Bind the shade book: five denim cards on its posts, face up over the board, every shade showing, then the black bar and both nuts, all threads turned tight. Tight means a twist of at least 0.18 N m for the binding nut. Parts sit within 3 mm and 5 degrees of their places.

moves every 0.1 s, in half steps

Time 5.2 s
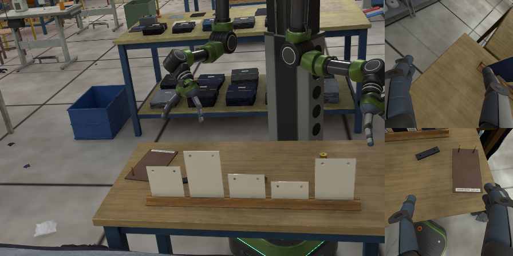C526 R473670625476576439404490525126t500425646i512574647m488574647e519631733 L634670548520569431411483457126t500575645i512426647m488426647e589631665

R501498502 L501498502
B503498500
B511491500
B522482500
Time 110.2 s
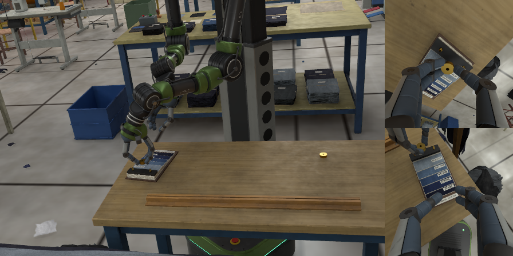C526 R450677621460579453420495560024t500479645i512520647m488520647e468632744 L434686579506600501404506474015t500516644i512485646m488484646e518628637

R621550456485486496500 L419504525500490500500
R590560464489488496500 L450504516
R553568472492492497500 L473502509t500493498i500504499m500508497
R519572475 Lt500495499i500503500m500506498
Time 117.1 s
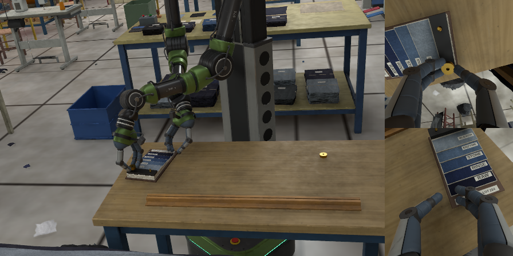C526 R463696612464576446417500555025t500479645i512520647m488520646e467632735 L427691579502600502439503421015t500517644i512485646m488484646e510625636

Lt500494498i500503499m500505499
L500500500501504502500
hold
Rm500505503 Lt500495498m500506498
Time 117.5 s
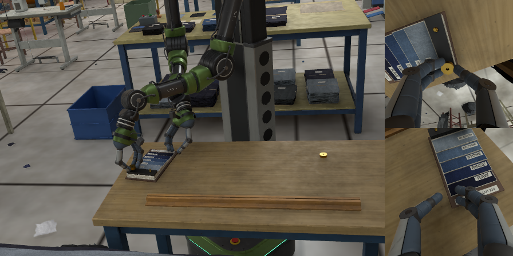C526 R463696612464576446417500555024t500479645i512520647m488520646e467632735 L427691579502600501435502424015t500516644i512484647m488484646e510626636

hold
Lt500496499i500503499m500505499
Lt500498499i500501499m500502499
Lt500501500i500499500m500499500
L500498500500498500500t500502500i500498500m500498500
L500498500500494500500t500503500i500497500m500497500
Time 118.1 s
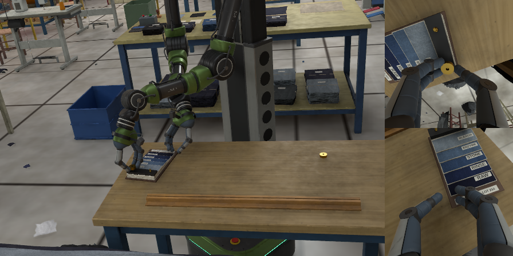C526 R463696612464576446417500555024t500479645i512520647m488520647e467632735 L427691579501600502436502424019t500518645i512483646m488482646e510626636

Rm500505502 L503496501500462500500t500504500i500496500m500496500
L503498501500420500500i500496500m500496500
L503498501500384500500i500496500
L502498499498362501500t500502500
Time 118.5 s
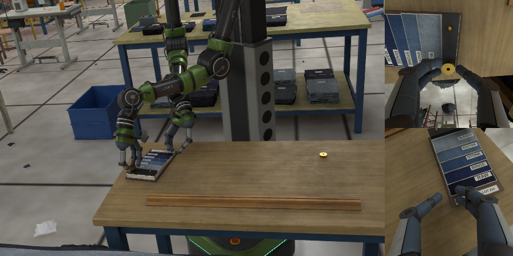C526 R463696612464576446417499555024t500479645i512520647m488520647e467632735 L427691579501600504471504404026t500522645i512478646m488478646e508625636

L501496497496352500500t500502501
L501496497496348500500
L502496499496348500500
L502496499497348499500t500501500
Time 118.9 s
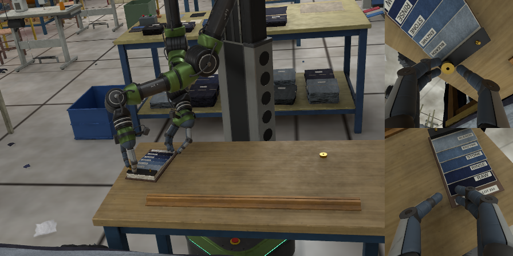C526 R463696612464576446417500555024t500479645i512520647m488520647e467632735 L427691579498600503549503413029t500523646i512477646m488478646e497619632

L503496501497348499500
L504496500499348498500
L505498502499350498500
L505496502500350500500
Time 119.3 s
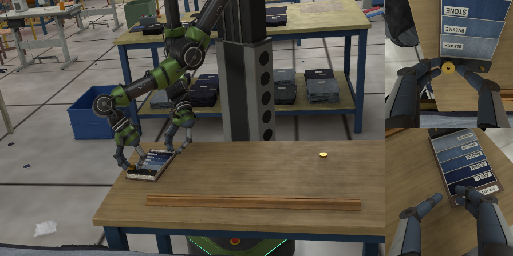C526 R463696612464576446417500555024t500479645i512520647m488520647e467632735 L427691579497600500597503476030t500524645i512477646m488478646e485609624

L504496503500350500500
Rm500506502 L504496503500348500500
L504498503502348499500
L504498503502348499500
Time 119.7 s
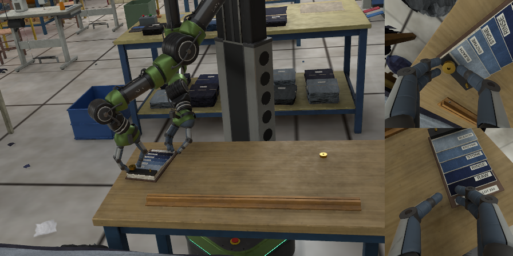C526 R463696612464576446417500555024t500479645i512520647m488520647e467632735 L427691579497600497584504554030t500524645i512477646m488478646e480601616

L504498503502348499500
L502498504500348500500
L502498504501348502500
L500498504501350502500
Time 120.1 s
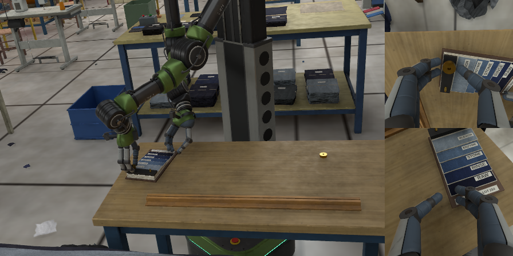C526 R463696612464576446417500555025t500479645i512520647m488520647e467632735 L427691579500600495518505598030t500524645i512477646m488478646e487606614

L500498504501350502500
L499498503501348502500
L499498503502348504500
L499498503502348504500
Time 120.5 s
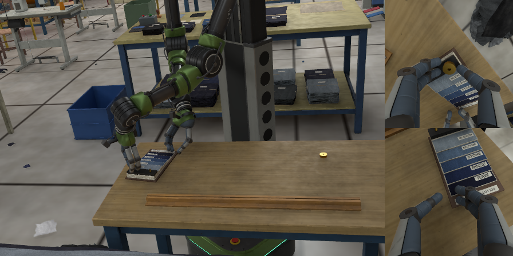C526 R463696612464576446417500555025t500479645i512520647m488520647e467632735 L427691579502600496449505586030t500524645i512477646m488478646e499616620

L499498503502348504500
L500500500499348503500
Rm500505501 L500500500499350503500
L498498501497352504500
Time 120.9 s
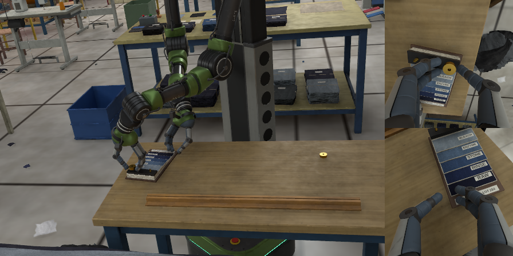C526 R463696612464576446417500555025t500479645i512520647m488520646e467632735 L427691579505600499401505512030t500524645i512477646m488478646e509623629

L496496502498382505500
Rm500505502 L496496502498424505500
L496498502
hold
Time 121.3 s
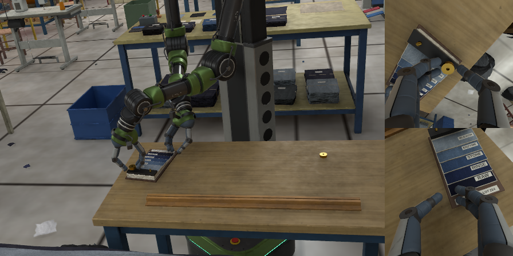C526 R463696612464576446417500555025t500479645i512520647m488520646e467632735 L427691579502600501405502470030t500524645i512477646m488478646e512626634

hold
hold
Rm500504503 Li500501500m500501500
Lt500495500i500505500m500505500
L499500503
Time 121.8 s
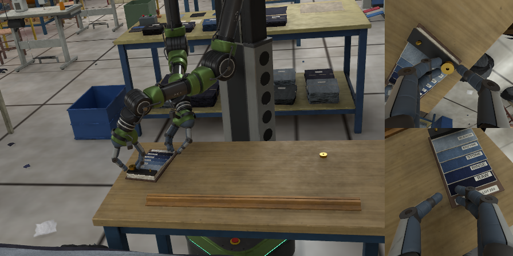C526 R463696612464576446417500555024t500479645i512520647m488520647e467632735 L427691579502600500405502470026t500522645i512479647m488480647e512626634

L499500503500504500500i500505500m500505500
L499500503500514500500t500495500i500505500m500505500
L501498502500550500500t500495500i500501500
L501498502501590497500t500498499i500502499m500502499
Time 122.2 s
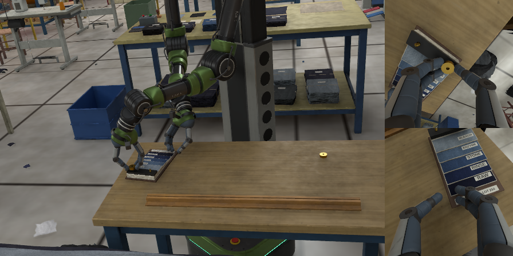C526 R463696612464576446417500555024t500479645i512520647m488520647e467632735 L427691579503600500402503482018t500518646i512482647m488484647e512625634

L501500502501624497500t500495498i500505498m500504498
L499500503502640499500t500494497i500506498m500504498
L499498503503648501500t500492497
Rm500505502 L502496504504650503500i500505498m500505498
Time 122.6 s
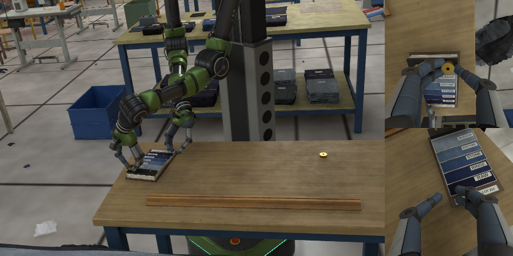C526 R463696612464576446417500555024t500479645i512520647m488520647e467632735 L427691579504600498410505544016t500517645i512484646m488485646e506622627

L502496504504652503500t500492497i500506498
L502496504503652501500t500491497i500507498m500506498
L503496501502652499500
Rm500505502 L503496501504652498500
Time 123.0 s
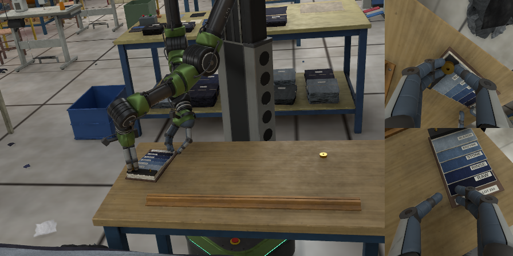C526 R463696612464576446417499555024t500479645i512520647m488520647e467632735 L427691579500600495480504598015t500517645i512485646m488485646e497614619

L503496501503652496500
L503496501503652496500
L503496501503652496500
L503496501501652497500
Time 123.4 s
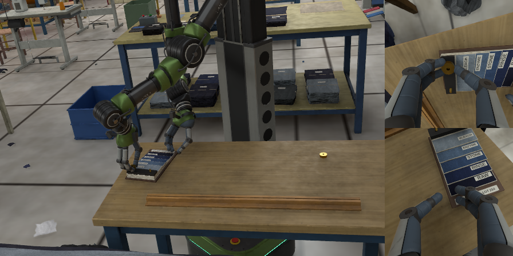C526 R463696612464576446417500555025t500479645i512520647m488520647e467632735 L427691579497600497557504582015t500517645i512485646m488485646e485603614

L504494498500652496500
L502496499498652496500
L501496497498652496500
L501496497498652496500
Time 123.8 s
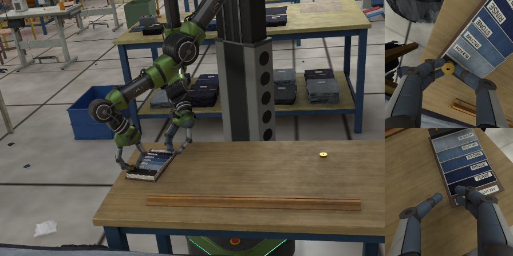C526 R463696612464576446417500555025t500479645i512520647m488520647e467632735 L427691579496600500599504515015t500517645i512485646m488485646e480602617

L501496497498652496500
L503496496496652497500
L501496497496652497500
L501496497496652497500
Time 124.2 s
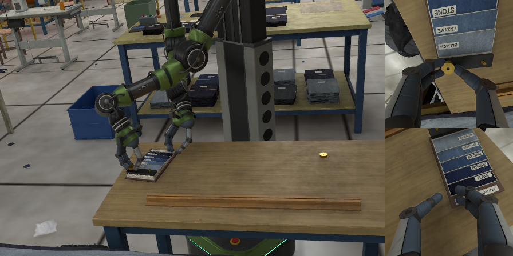C526 R463696612464576446417500555025t500479645i512520647m488520647e467632735 L427691579497600502579504439015t500517645i512485646m488485646e487612626

L501496497496652497500
L501496497497652499500
L499496498497652499500
L499498498497652499500
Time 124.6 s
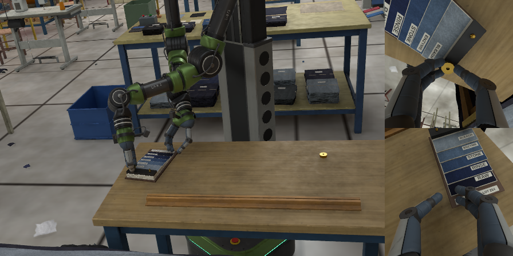C526 R463696612464576446417500555025t500479645i512520647m488520647e467632735 L427691579500600504509504400015t500517645i512484646m488485646e499621633

L500498500497650499500
L500498500498644501500
L499496498496610502500
L501496497496568502500
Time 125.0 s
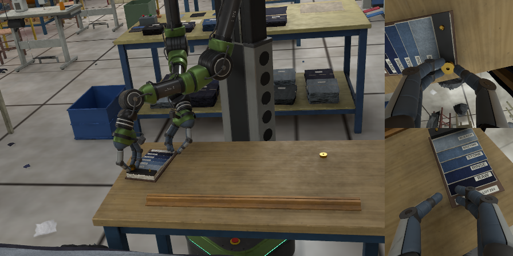C526 R463696612464576446417500555025t500479645i512520647m488520647e467632735 L427691579502600503446503416015t500517645i512485646m488485646e509625636

Lt500492497i500505498m500505499
Lt500495498i500504498m500503499
L500498500m500504499
Li500505498
Lm500504499
Lt500498500i500502500m500502500
Lt500501500i500499500m500499500
Rm500504501 L501498502502498499500t500502500i500498500m500498500
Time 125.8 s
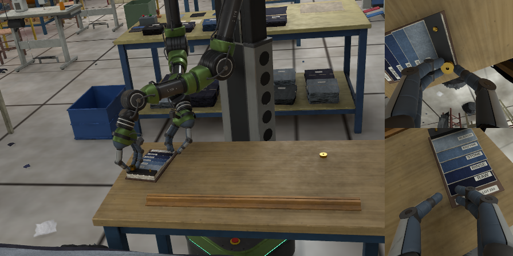C526 R463696612464576446417500555024t500479645i512520647m488520647e467632735 L427691579502600501435502424017t500517645i512483647m488483647e510626636

L501498502500494500500t500503500i500497500m500497500
L503498501500462500500t500504500i500496500m500496500
Rm500504502 L503498501500420500500m500496500
L503498501501384502500t500503500
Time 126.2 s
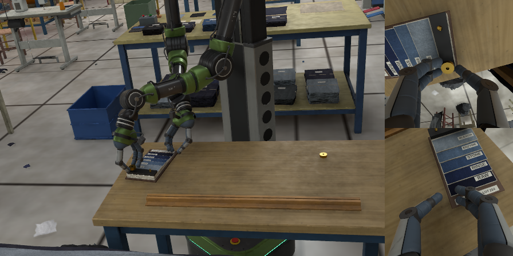C526 R463696612464576446417500555025t500479645i512520647m488520646e467632735 L427691579502600502448503415024t500521645i512479647m488480647e509625636

L502496499498362501500t500502500m500498500
L502498499496352502500t500502500i500499500
L502496499496348502500m500499500
L502496499496348500500
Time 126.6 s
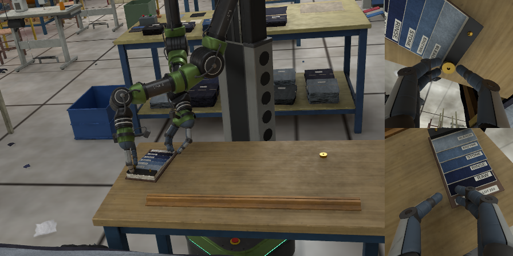C526 R463696612464576446417500555024t500479645i512520647m488520646e467632735 L427691579499600503520503402028t500523645i512478647m488478647e500621633

L503496501497348499500t500501501
L503496501497348499500
L504496503499348498500
L505496502499350498500
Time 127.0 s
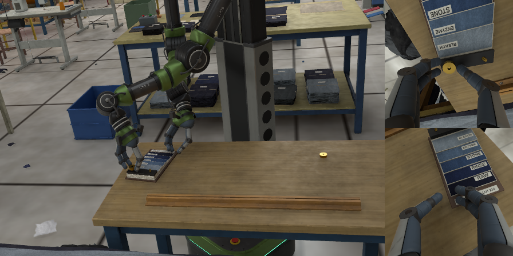C526 R463696612464576446417500555024t500479645i512520647m488520646e467632735 L427691579497600501585503448030t500524646i512477647m488477647e487612627

L505496502500350500500
L505496502500350500500
L504496503500348500500
L504498503502348499500
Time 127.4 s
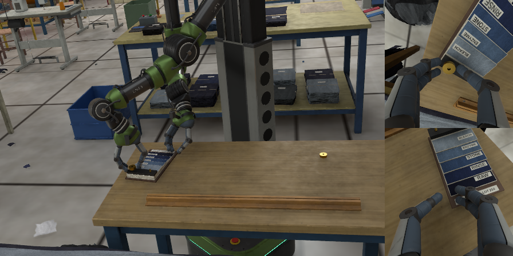C526 R463696612464576446417500555024t500479645i512520647m488520646e467632735 L427691579496600499599504516030t500524646i512477647m488477647e480602618

Rm500504503 L504498503502348499500
L502498504502348499500
L502498504500348500500
Rm500505502 L502498504501350502500
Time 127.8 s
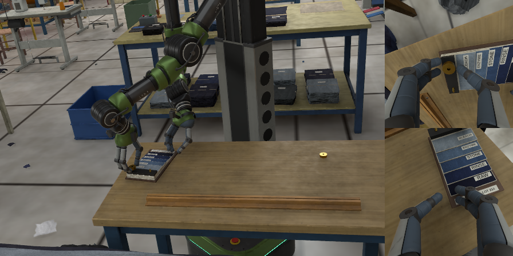C526 R463696612464576446417500555024t500479645i512520647m488520647e467632735 L427691579499600496547504588030t500524646i512477647m488477647e484603614

L500498504501350502500
L499498503502348504500
L499498503502348504500
L501498502502348504500
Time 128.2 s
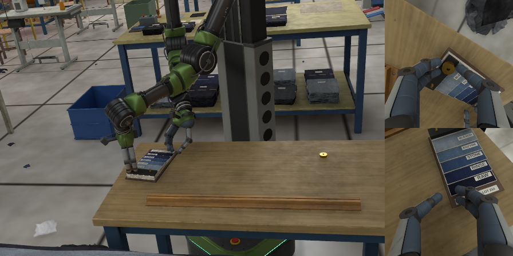C526 R463696612464576446417500555024t500479645i512520647m488520647e467632735 L427691579501600496468504595030t500524646i512477647m488477647e496614618

L499498503501348502500
L499498503501348502500
L499498503499348503500
L498498501500350504500
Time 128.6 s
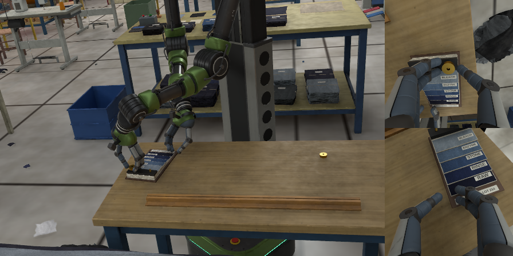C526 R463696612464576446417500555025t500479645i512520647m488520647e467632735 L427691579504600498409505541030t500524646i512477647m488477647e506622627

L498498501498354505500
L497498499498382505500
Rm500504501 L496498502498424505500
hold
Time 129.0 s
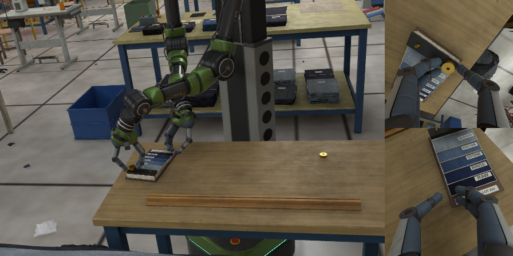C526 R463696612464576446417500555024t500479645i512520647m488520647e467632735 L427691579503600500403503476030t500524646i512477647m488477647e511625633

hold
hold
hold
Lt500498500i500501500m500501500
Lt500494500i500505500m500505500
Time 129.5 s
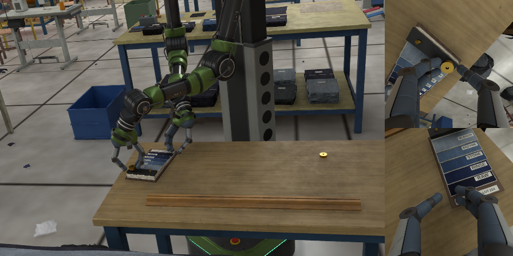C526 R463696612464576446417500555025t500479645i512520647m488520646e467632735 L426691579502600500405502470029t500524646i512477647m488477647e512626634

Rm500504502
Lt500494500i500505500m500505500
Lt500495500i500501500m500506500
Lt500497499i500502499m500502499
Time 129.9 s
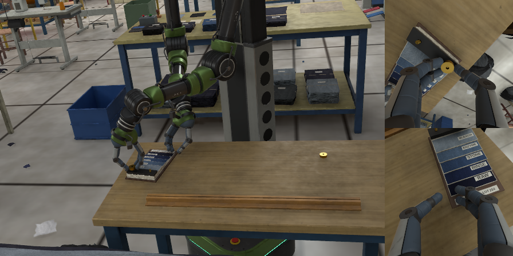C526 R463696612464576446417500555025t500479645i512520647m488520646e467632735 L426691579502600500405502470018t500517646i512481647m488483647e512626634

Lt500495497i500505498m500503498
Lt500493497i500507498m500504498
Li500506498
L500498500500502500500t500493498i500507498m500505499
L500498500500506500500
Rm500504503 L503498501499534498500m500506498
L502498504501574497500i500508498
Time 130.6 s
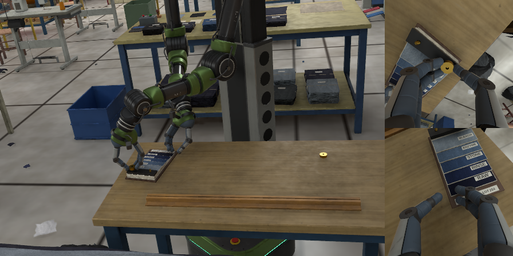C526 R463696612464576446417500555024t500479645i512520647m488520646e467632735 L426691579502600500403502474016t500516645i512482646m488484646e512626634

L502498504501612497500t500493497
L502498504502636499500t500491497
L502498504503646501500t500490496
Rm500505502 L502498504503650501500i500508497m500506498
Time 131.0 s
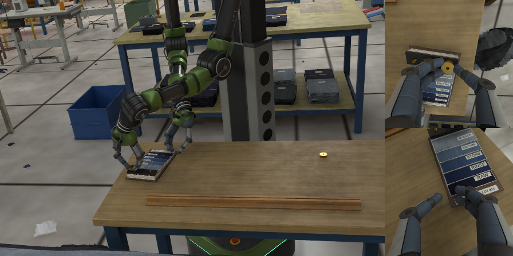C526 R463696612464576446417500555024t500479645i512520647m488520647e467632735 L427691579504600498407504537015t500516645i512483646m488485646e507623628

L502498504503652501500
L502498504503652501500
L503498501504652500500
L503496501504652498500
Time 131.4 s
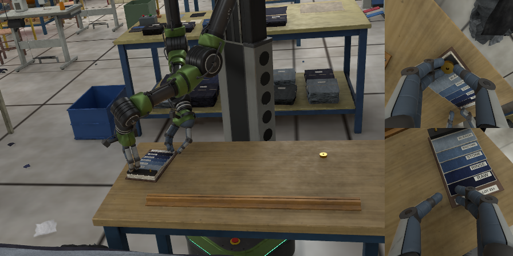C526 R463696612464576446417499555024t500479645i512520647m488520647e467632735 L427691580501600496463504593015t500516645i512483646m488485646e497615619

Rm500505501 L503496501504652498500
L503496501502652499500
L502496499501650497500
L502496499501652497500
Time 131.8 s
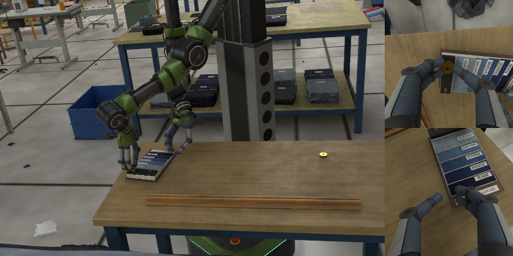C526 R463696612464576446417499555025t500479645i512520647m488520646e467632735 L427691579498600497542504591015t500516645i512483646m488485646e486605614

L502496499501652497500
Rm500504502 L502496499501652497500
L501496497498652496500
L499496498496652497500
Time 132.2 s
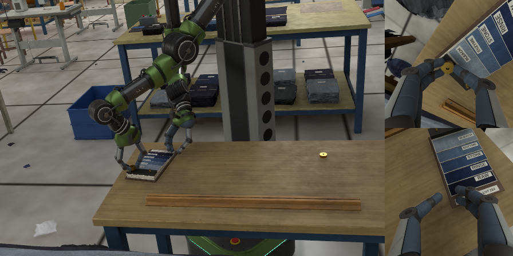C526 R463696612464576446417500555025t500479645i512520647m488520646e467632735 L427691579496600500591503542015t500516645i512483646m488485646e480601616

L499496498496652497500
L499496498497652499500
L501496497497652499500
L500496496497652499500
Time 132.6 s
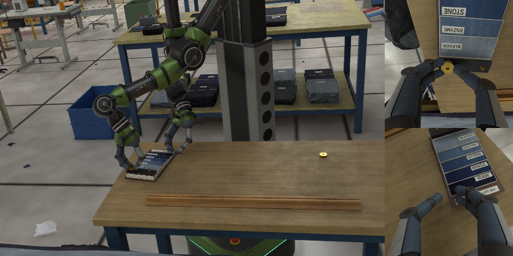C526 R463696612464576446417500555025t500479645i512520647m488520646e467632735 L427691579497600502589504454015t500516645i512483646m488485646e486611625

L501496497496652497500
L499496498496652497500
L499498498497652499500
L500498500497652499500
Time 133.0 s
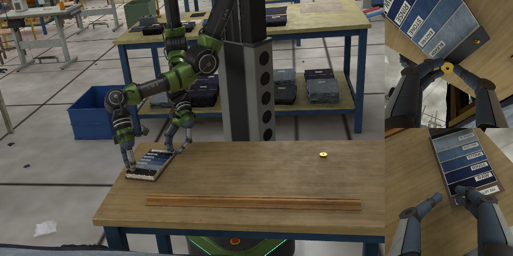C526 R463696612464576446417500555025t500479645i512520647m488520646e467632735 L427691579499600503527504404015t500516645i512483646m488485646e498620633

L500498500497650499500
L502498499498648501500
Rm500504503 L502498499498626501500
L502498499498584501500
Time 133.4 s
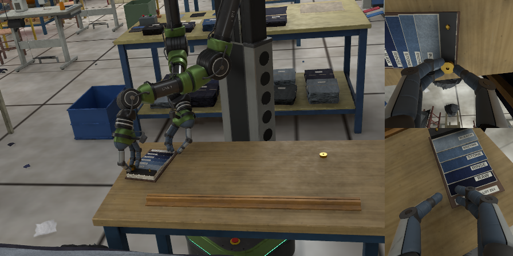C526 R463696612464576446417500555024t500479645i512520647m488520646e467632735 L426691579502600503451503413015t500516645i512483646m488485646e508625636

L502498499498544501500
Rm500504502
hold
hold
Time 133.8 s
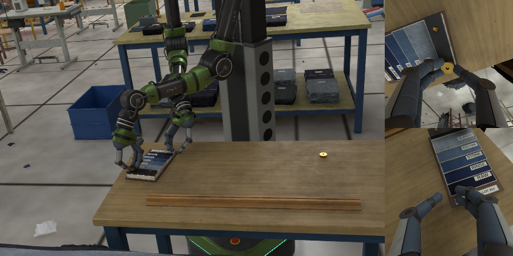C526 R463696612464576446417500555024t500479645i512520647m488520647e467632735 L427691579502600501435502424015t500516645i512483646m488485646e510625636

hold
Lt500495498i500504499m500503499
L501498502t500499500i500501500m500501500
L501496502500498500500t500501500i500499500m500499500
L501496502500490500500t500503500i500498500m500497500
L503496501500454500500t500504500i500496500m500496500
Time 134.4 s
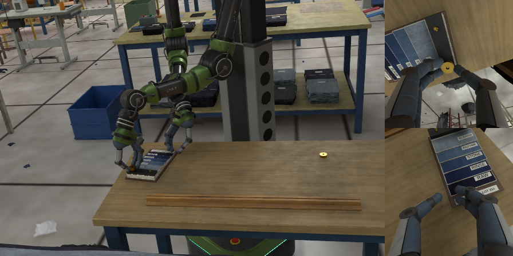C526 R463696612464576446417499555024t500479645i512520647m488520647e467632735 L427691579502600501437502422020t500518645i512481646m488482646e510625636

Rm500504501 L503498501501412502500t500505500i500495500m500495500
L503498501499378503500t500505500
Rm500504501 L502498499498360501500i500498500m500497500
L502498499496352502500
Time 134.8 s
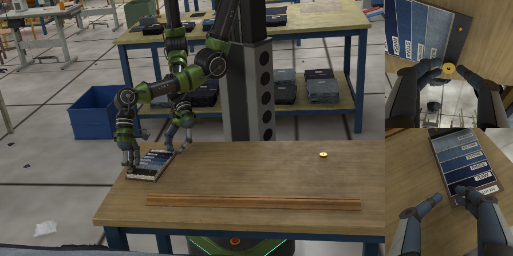C526 R463696612464576446417499555024t500479645i512520647m488520646e467632735 L427691579500600504494504400029t500523645i512477647m488478646e505623635

L502496499496348500500
L502496499496348500500
L502496499497348499500
L503496501497348499500
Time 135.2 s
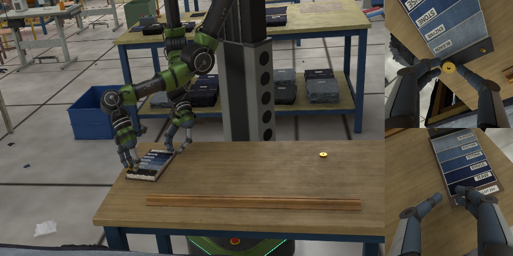C526 R463696612464576446417500555024t500479645i512520647m488520646e467632735 L427691579497600502568503427029t500524645i512477647m488478646e493616630

L505496502499348498500
L505496502499348498500
L505496502500350500500
L504496503500350500500
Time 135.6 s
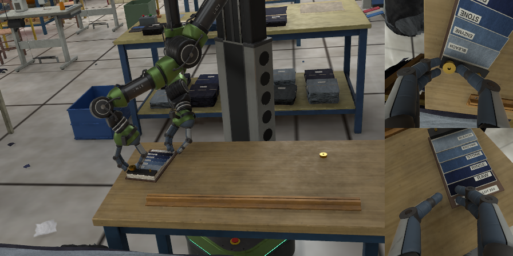C526 R463696612464576446417500555024t500479645i512520647m488520646e467632735 L427691579496600500599503490029t500524645i512477647m488478646e482606621

Rm500505502 L504498503500350500500
L504498503502348499500
L504498503502348499500
L502498504502348499500
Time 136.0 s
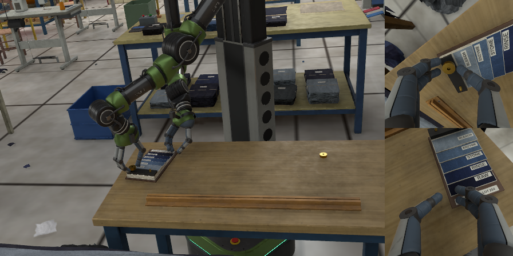C526 R463696612464576446417500555024t500479645i512520647m488520646e467632735 L427691579498600497569504573029t500524645i512477647m488478646e481600614

L502496504501348502500
L502498504501348502500
L500498504501348502500
L500498504501348502500
